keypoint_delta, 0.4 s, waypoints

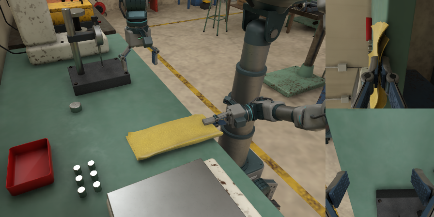R -81 370 741, 0 100 0, -91 0 -42, 96. L 154 552 654, -97 12 -22, 11 99 5, 3. Base. Camera 560, -1 60 80, 100 1 0

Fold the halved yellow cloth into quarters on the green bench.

R500500500 L482438491513544508507555504
